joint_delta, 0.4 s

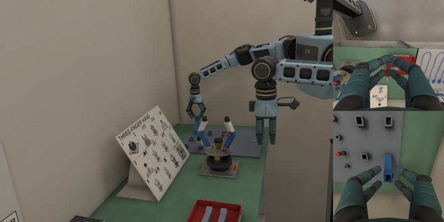R joints 81 52 -106 54 101 -67 20, 545 -456 115, 1 2 -100, 94 -33 1, 29, tips 19 -23 131, 19 23 131, -19 22 131, -19 -23 131. L joints 97 86 -92 121 -87 94 105, 384 359 290, -1 0 -100, 34 94 0, 0, tips 19 5 130, 19 -5 130, -19 -14 131, -19 9 131. Torso joints 844. Base. Camera 645 1218 674, 4 -96 -29, -100 -1 -10

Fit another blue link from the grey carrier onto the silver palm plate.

R431454514427514545470501t500500500i500500500m500500500r500500500 L500500500500500500500501t500490495i500515491m500519491r500480490 B500500500
